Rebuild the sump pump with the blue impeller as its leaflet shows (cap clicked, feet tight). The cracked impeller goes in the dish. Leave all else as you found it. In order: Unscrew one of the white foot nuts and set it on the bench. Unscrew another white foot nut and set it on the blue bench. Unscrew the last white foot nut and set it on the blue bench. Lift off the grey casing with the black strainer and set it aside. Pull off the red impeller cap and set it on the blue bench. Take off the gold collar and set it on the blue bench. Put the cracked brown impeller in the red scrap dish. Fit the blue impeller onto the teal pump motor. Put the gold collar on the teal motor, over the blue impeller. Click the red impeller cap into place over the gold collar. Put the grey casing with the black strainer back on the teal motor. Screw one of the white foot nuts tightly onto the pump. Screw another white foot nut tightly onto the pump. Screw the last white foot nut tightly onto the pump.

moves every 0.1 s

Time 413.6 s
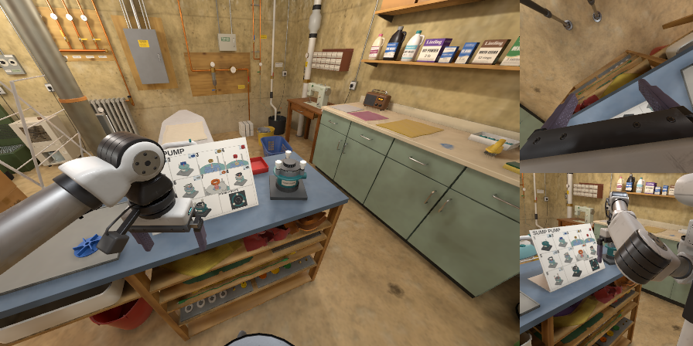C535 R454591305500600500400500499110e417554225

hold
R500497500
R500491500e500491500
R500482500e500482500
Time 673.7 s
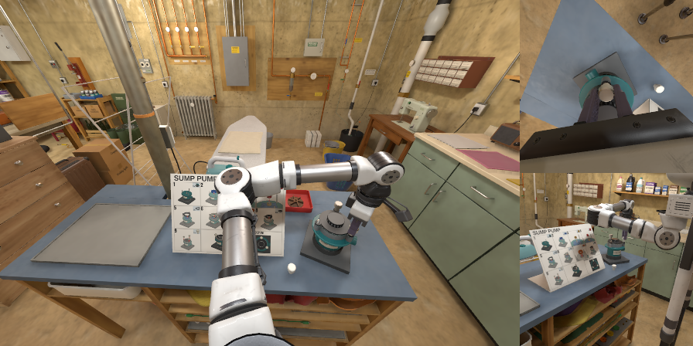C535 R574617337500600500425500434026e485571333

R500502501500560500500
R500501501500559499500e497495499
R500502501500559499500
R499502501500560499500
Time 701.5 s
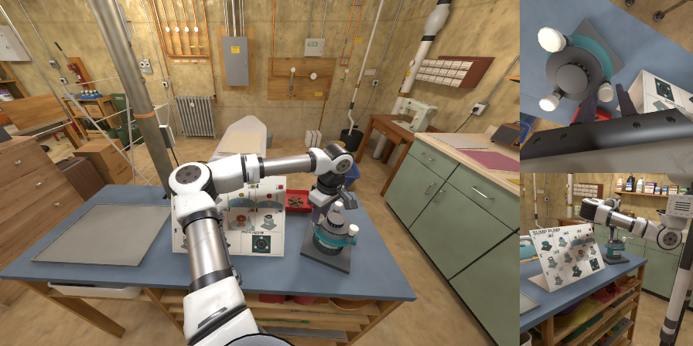C535 R550618348500600500426500433034e463562324

R500500500500440500500
R500500500500440500500
R500500500500440500500
R501499500500441500500
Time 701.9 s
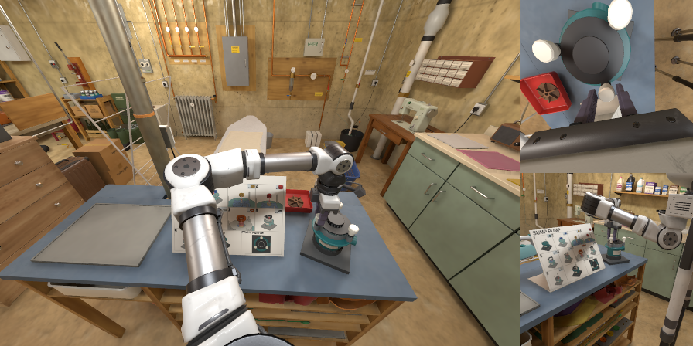C535 R550618348500600500504500400034e464555323

R501500500500441500500e501487496
R500500500500440500500e499501500
R500500500500440500500
R500500500500440499500e500497499
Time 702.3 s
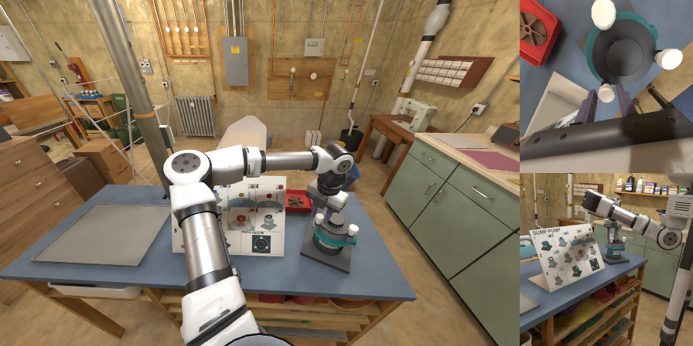C535 R550618348500600500579500439034e464553322

R500499500500440500500e499501500
R500500500499441500500
R500500501499441500500e500503501
R500500500500440500500e499503501
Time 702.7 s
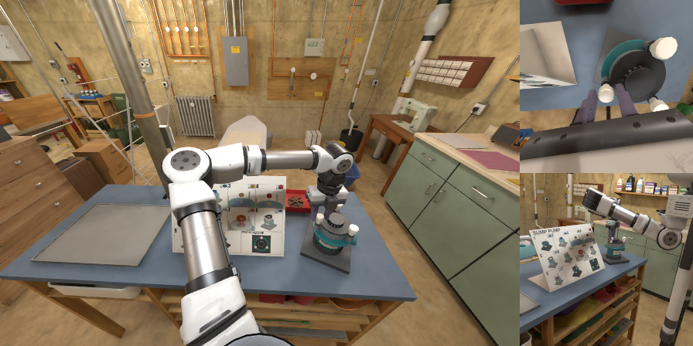C535 R550617348500600500598500522034e464552322

R500500499500440500500e500498499
R500500500500440500484e500501500
R500500500499440500500
R500500500499444500500e502492498
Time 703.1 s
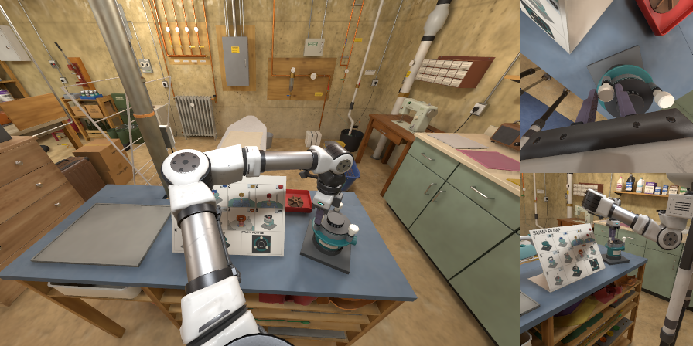C535 R550617348500600500545500589027e464552322

R500500501500465500500
R500500501500491500500
R500500501500522501500
R500500501500546500500
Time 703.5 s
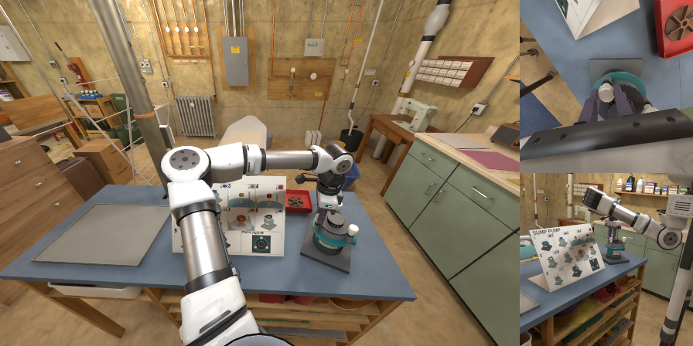C535 R550618348500600500529500596026e464551322

R500500501500558500500
R500500501501561500500
R500500501501561500500
R500501501501560500500
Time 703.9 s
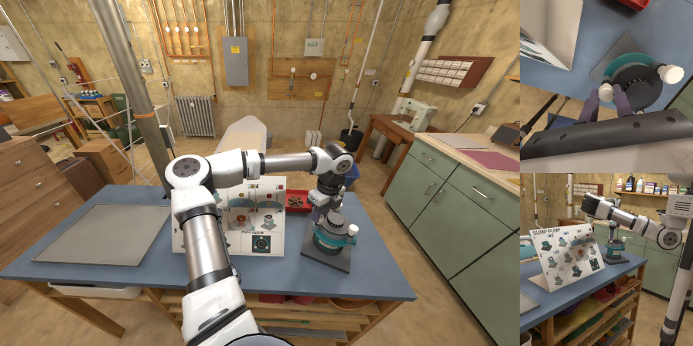C535 R550618347500600500591500541026e463558323

R500501501501560500500e498518504
R500501501501560499500
R499501501501560499500
R499501501501560499500
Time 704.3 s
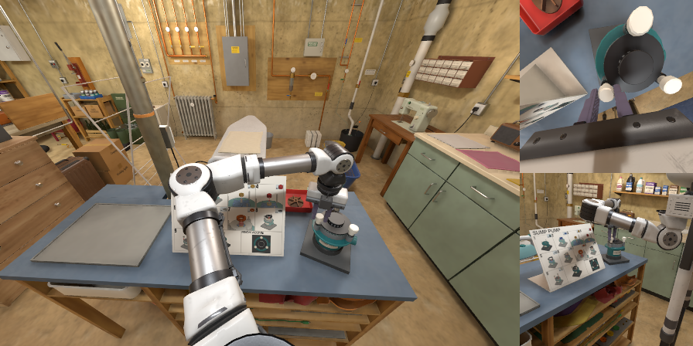C535 R550617348500600500590500456026e463564325

R500501501500560499500
R500501501500560499500
R499501501500560499500
R499501501500560499500
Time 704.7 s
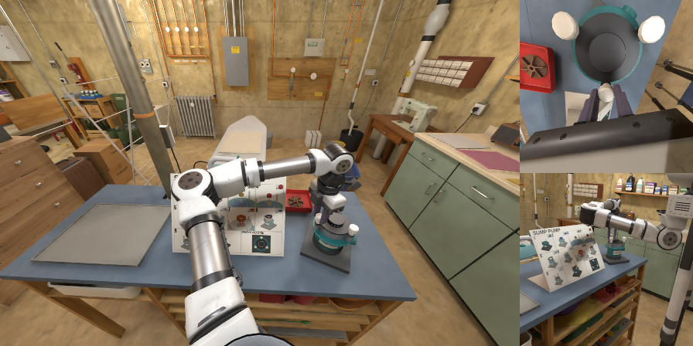C535 R550617348500600500524500403026e463568326

R499501501500560500500
R499501501500560500500
R499501501500560499500
R499501501500560499500
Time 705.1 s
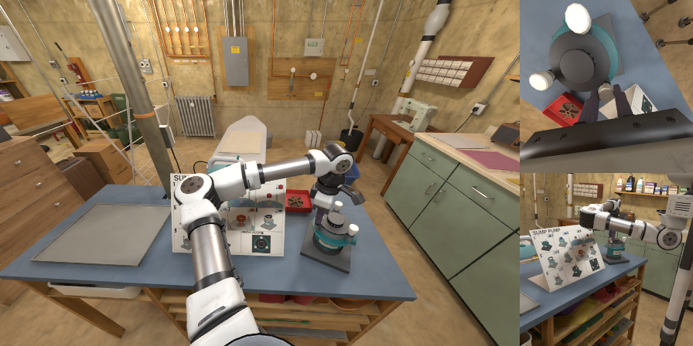C535 R550617348500600500441500420026e463572327

R499501501501560500500e499495499
R499502501501560500500
R499502501501560499500
R499502501501560499500
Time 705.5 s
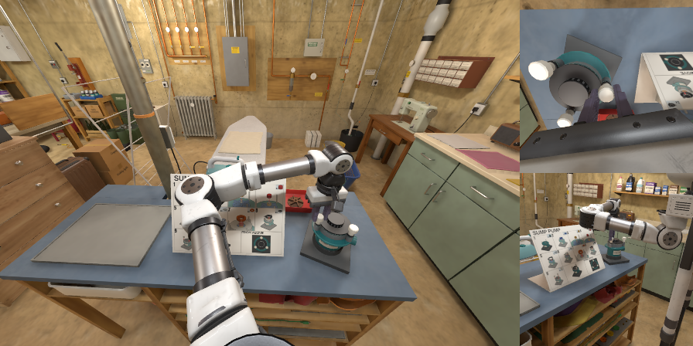C535 R550618348500600500400500494026e464572327

R499502501501560499500e499505500
R499502501501560500500e498491498
R499502501501560500500
R499502501500556499500
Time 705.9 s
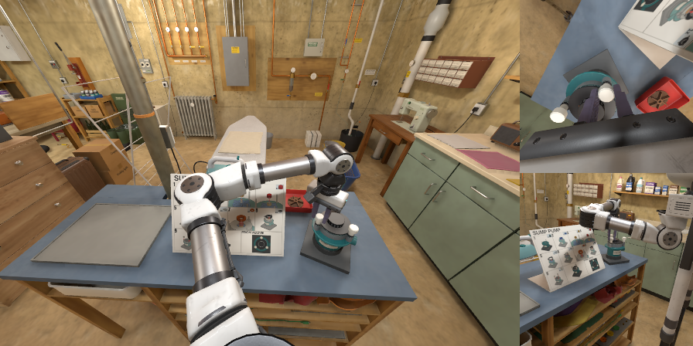C535 R551618348500600500431500573026e464571327

R499502501500536500500
hold
hold
R499502501500500500500
hold
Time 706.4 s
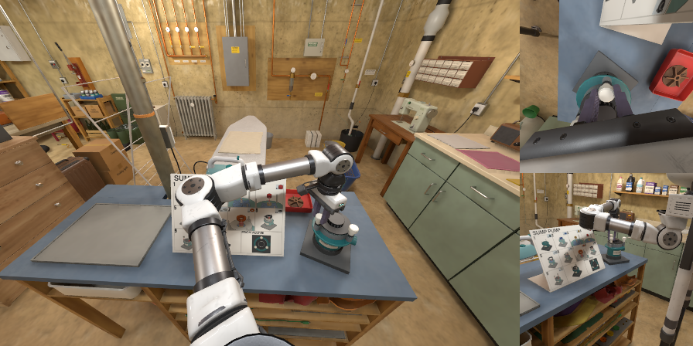C535 R551618348500600500458500591026e464573327

R499502501500500500510
R499501501500500500508
R499501501500496500500
R499500501500475500500
R500499500500453500500
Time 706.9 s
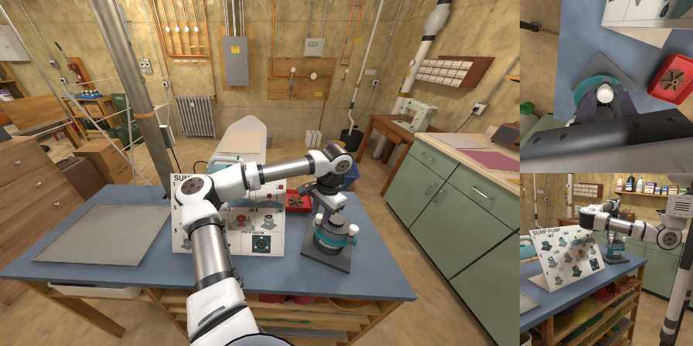C535 R550618348500600500445500584034e464572326

R500500499500443500500
R500500499500441500500
R500500500500440500500
R501500500499440500500
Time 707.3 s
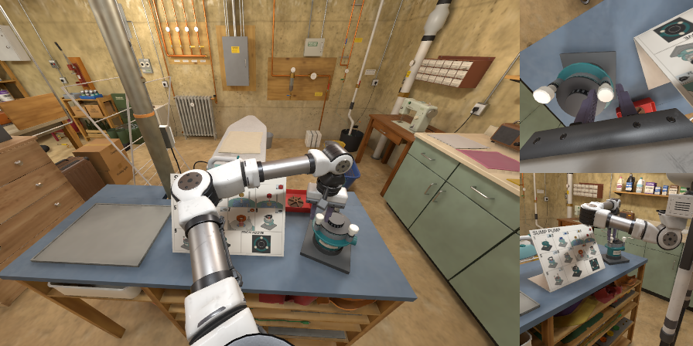C535 R550618348500600500401500514034e463567326

R500500500499440500500
R500500500500440500500
R500499500500441500500
R501500500500441500500
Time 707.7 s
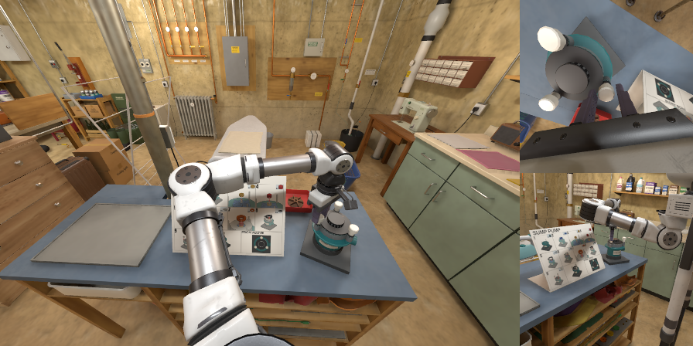C535 R550618348500600500426500433034e463562324

R500500500500440500500
R500500500500440500500
R500500500499440500500
R500499500500441500500
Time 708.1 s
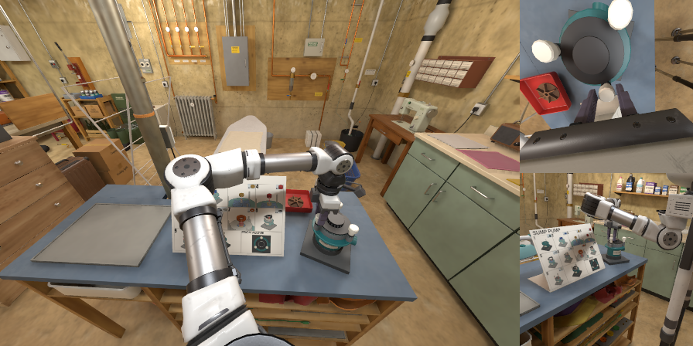C535 R550618348500600500504500400034e464556323

R500500500500441500500
R500500500500440500500e499498499
R500500500500440500500e499503501
R500500500500441500500e500500500
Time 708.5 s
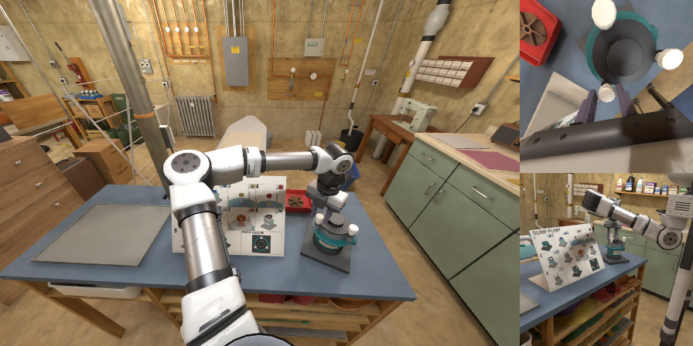C535 R550618348500600500579500439034e464553322

R500500500500441500500e499502500
R500500500500440500500
R500500500500440500500e500497499
R500499500500440500500e500502501
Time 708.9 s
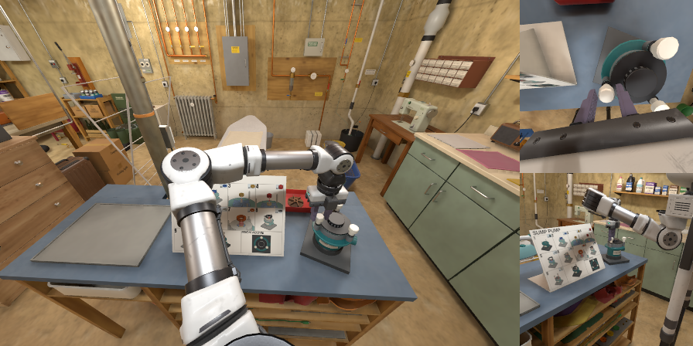C535 R550618348500600500598500522034e464552322

R500500500499440500500
R500500500499440500484e500502501
R500500500500441500500e500502501
R500500500500445500500
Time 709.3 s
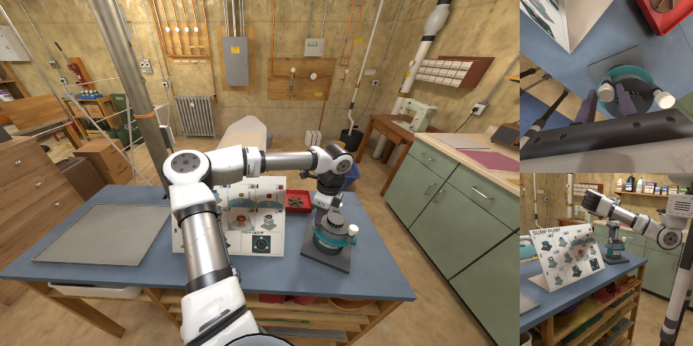C535 R550618348500600500546500589029e464553322

R500500500500464500500
R501500500500490500500
R501500500500522500500
R501500500500547500500
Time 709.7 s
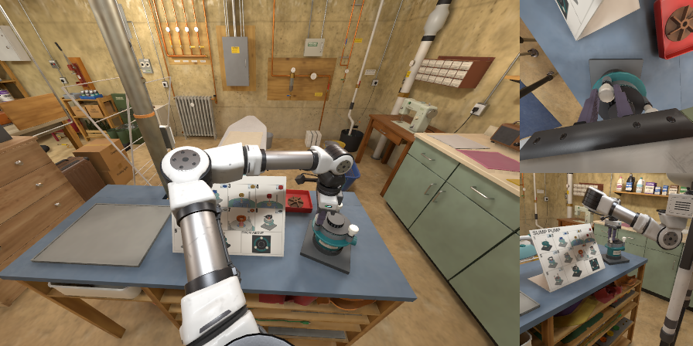C535 R550618348500600500529500596026e464552322

R500501501500558500490e499519506
R500501501500560500500
R500501500501560500500
R500501500501560500500
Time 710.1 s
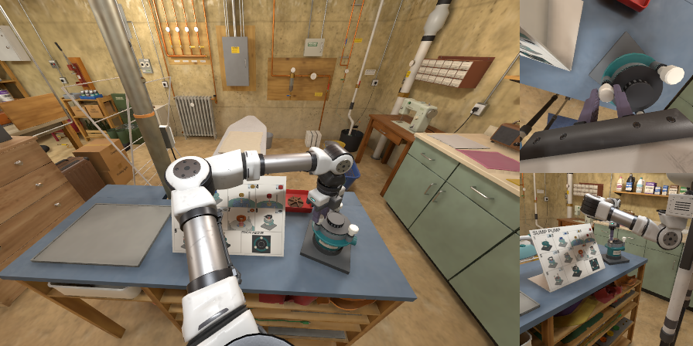C535 R550618348500600500591500541026e463559324

R500501500500560500500
R500501500500560499500
R500501500500560499500
R500501500500560499500
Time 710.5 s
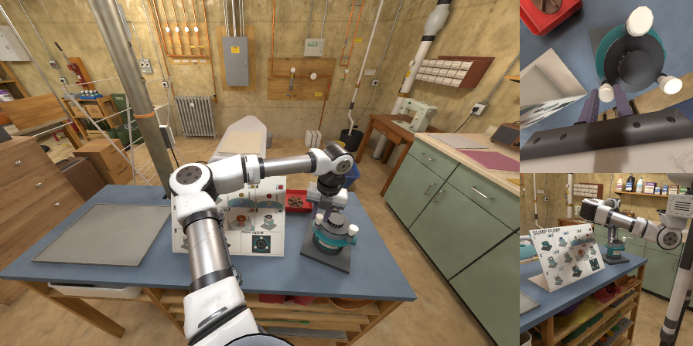C535 R550618348499600500590500456026e463564325

R499501500500560499500
R499501500500560499500e498516502
R499501500500560499500
R499501501500559499500
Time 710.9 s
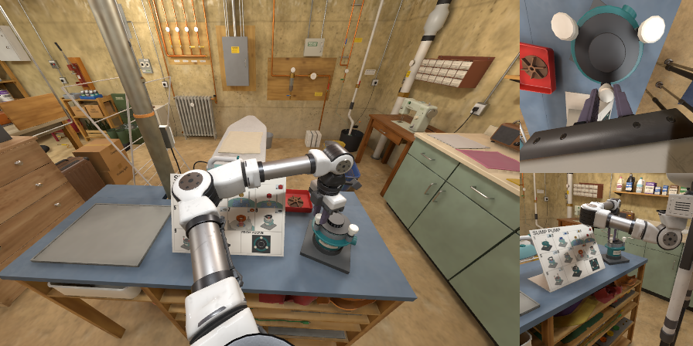C535 R550618348500600500523500403026e463569326

R499502501500559499500
R499502501500560499500
R499502501500560500500
R499502501500560500500
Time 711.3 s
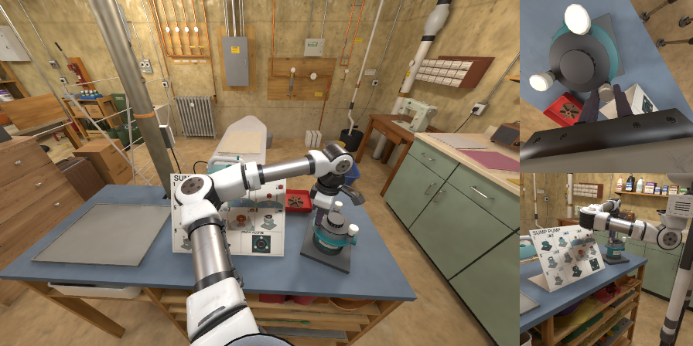C535 R551618348500600500440500420026e464573327

R499502501500559500500e499495499
R499502501500559500500
R499502501501560499500
R499502501501560499500
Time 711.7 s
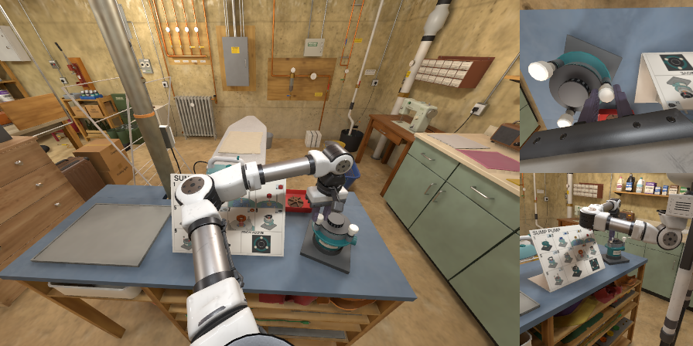C535 R551618348500600500400500494026e464573327

R499502501500560499500e499504500
R499502501500560499500e498491498
R499502501500559499500
R499502501500555499500
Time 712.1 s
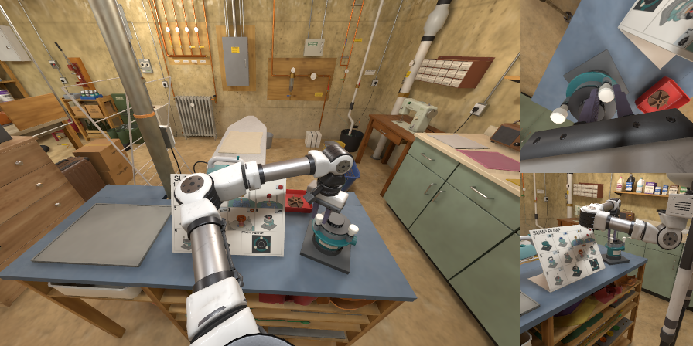C535 R550618348499600500432500573026e464571327

R499502501500536499500
hold
hold
hold
R499501501500500500510
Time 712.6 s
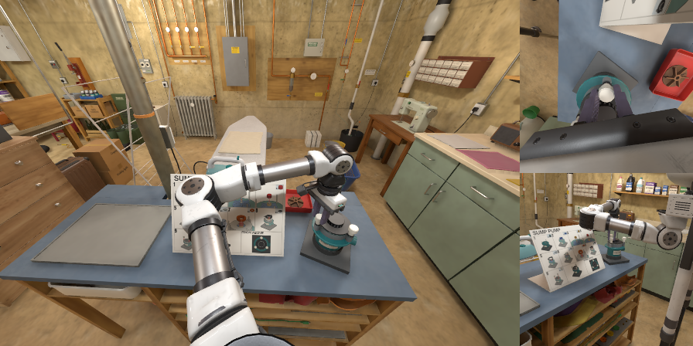C535 R550618348500600500458500591026e464573327

R499501501500496500509
R500501501500477500500
R500500500500456500500
R500499500500446500500
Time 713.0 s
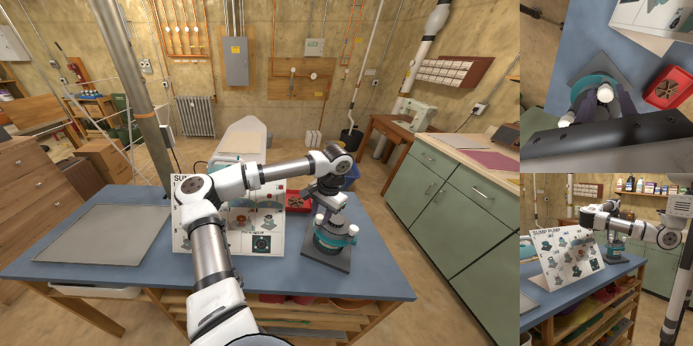C535 R550618348500600500432500573035e464571326

R500500500500445500500
R500500500500445500500
R501500500500444500500
R500500500500444500500
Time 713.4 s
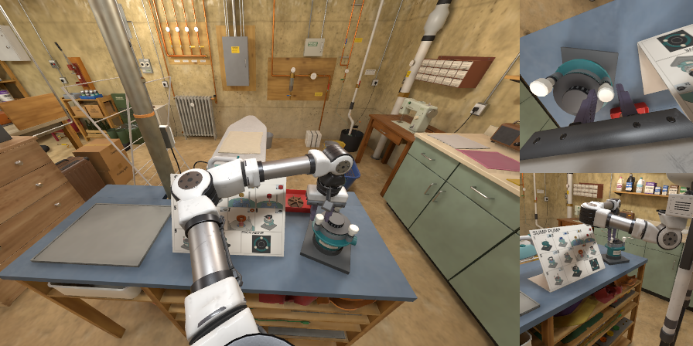C535 R550618348500600500400500501035e463567326

R500500500499445500500
R500500500499445499500
R500500500500445500500
R500500499500445500500
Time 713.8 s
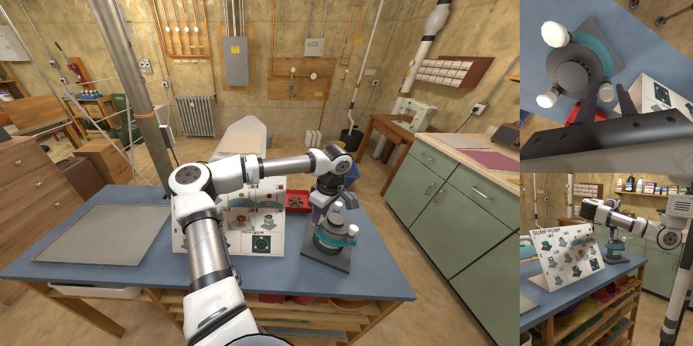C535 R550618348500600500431500428035e463562324

R501499500500445500500
R500500500500444500500
R500500500500444500500
R500500500500445500500
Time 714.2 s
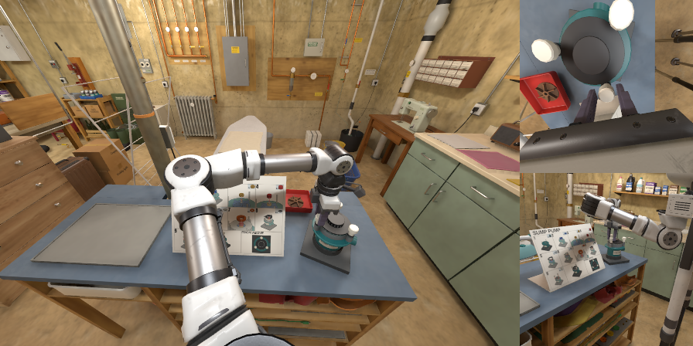C535 R550618348500600500505500400035e463556323

R500500500500445500500
R500499500499445500500e501491497
R500499500499444500500e499504501
R500500500500444500500
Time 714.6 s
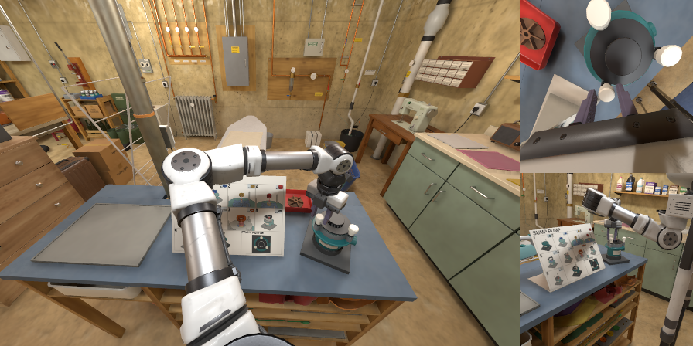C535 R550618348500600500576500435035e464553322

R500501500500445500500e499501500
R500500500500445500500e499504501
R500500500500445500500
R500500500500445500500e501499500
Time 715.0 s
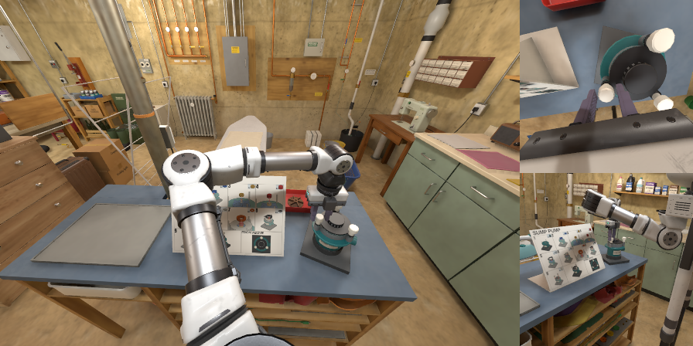C535 R550618348500600500599500510035e464553322

R500500500500444500500e500503501
R500500500499444500500
R500500500499445500483e499501500
R500499500500445501500e500502501
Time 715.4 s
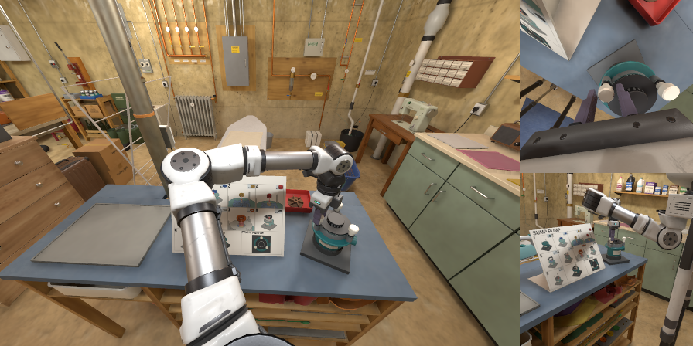C535 R550618348500600500561500579035e464553322

R500500500500448501500
R500500500500467500500
R501501500500491500500
R500501500500521500500
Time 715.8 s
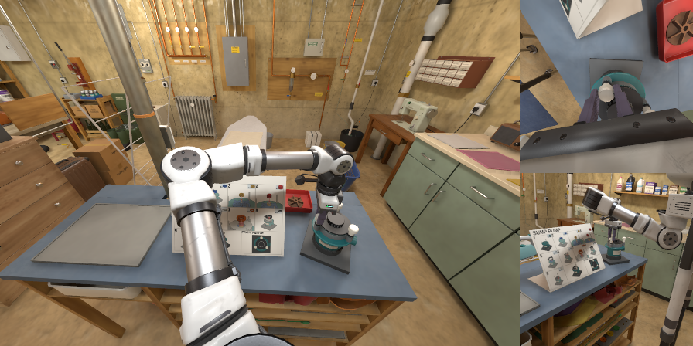C535 R550618348500600500517500599026e464551322

R500501500500543500500
R500501501500554500500
R500501501500556500500
R500501501500556499500
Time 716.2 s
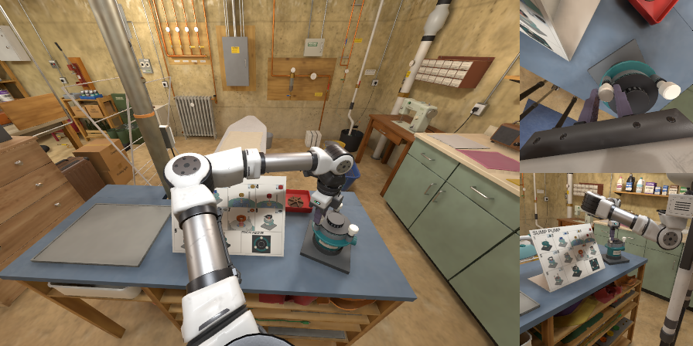C535 R550618348500600500577500564026e464556323

R500501501500556499500e498518504
R500501501500556500500
R500501501501556499500
R500501501501555499500
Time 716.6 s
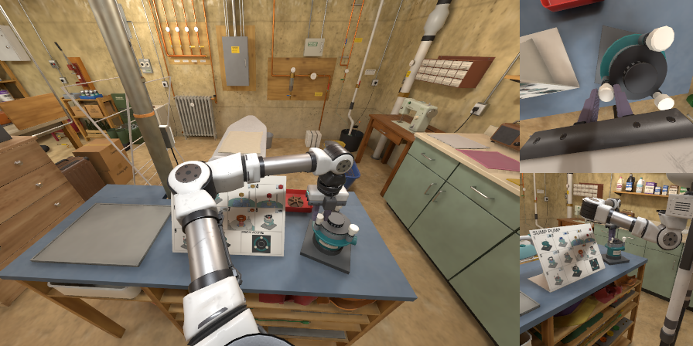C535 R550618348500600500599500488026e463562325

R500502501500555499500
R500502501500556499500
R500502501500556499500
R500502501500555499500
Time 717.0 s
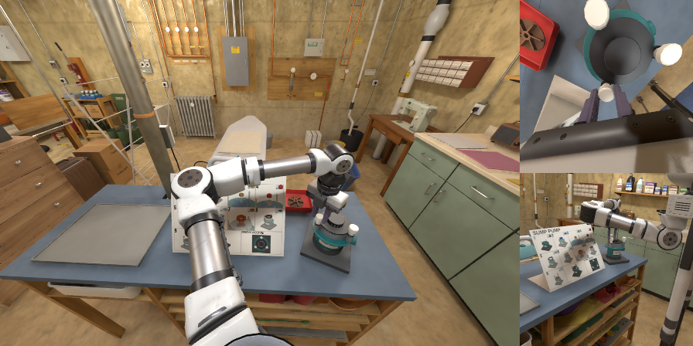C535 R550618348499600500560500420026e463566326

R500502501500555499500
R499502501500556499500
R499502501500554499500
R499502501500546499500
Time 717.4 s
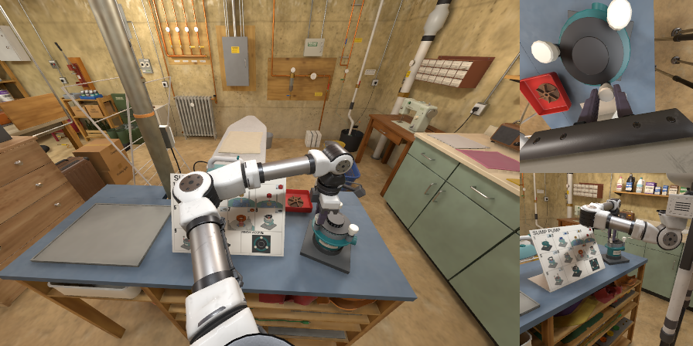C535 R550618348500600500484500401026e463570326

R499502501500538500500
R499502501500534500500
R499502501500534500500
R499502501500534500500
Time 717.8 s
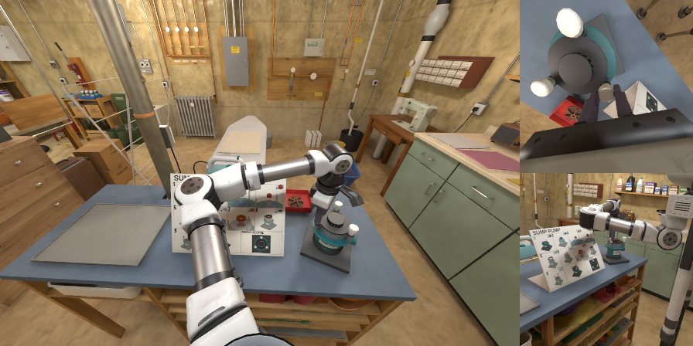C535 R550618348500600500436500423026e463572327

R499502501501533500500e500500500
R499502501501533500500e497492498
R499502501501534500500
R499502501500534500500
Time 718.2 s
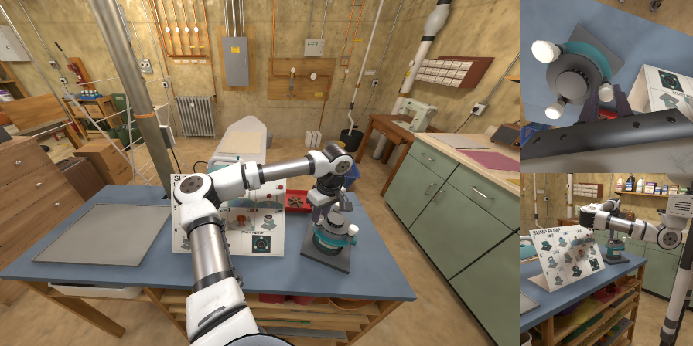C535 R551618348500600500408500462027e463571327

R499502501500534500500
R499502500500535500500
R500502500501535500500
R499502499501535500500
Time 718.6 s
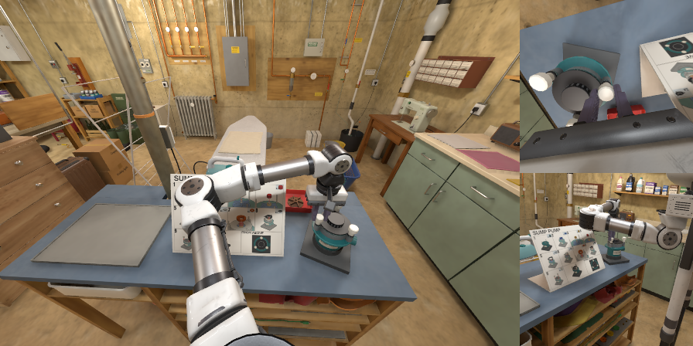C535 R551618348500600500400500509027e463573327

R499502499500535500500
R499502499500535501500
R499502500500535501500e499494499
R499502500500535500500e499488498
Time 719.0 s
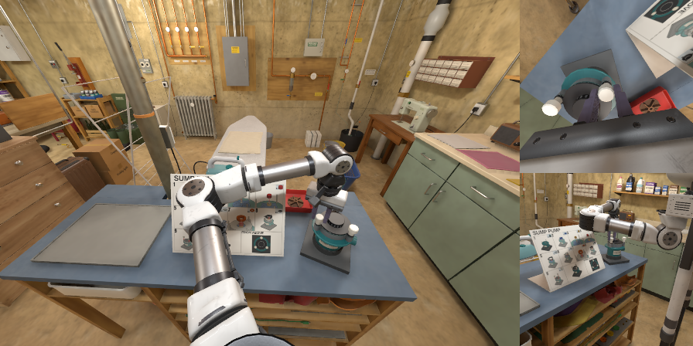C535 R551618348500600500416500555027e464573327

R499502500500535500500
R499502500500535500500
R498502500500533500500
R498501500500521500500
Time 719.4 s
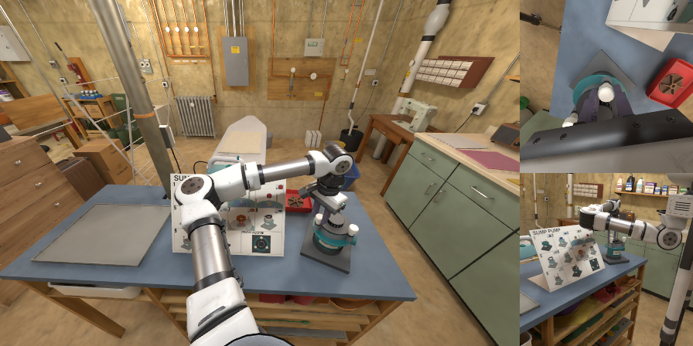C535 R551618348500600500451500587027e463572327

hold
hold
R499500501500501500513
hold
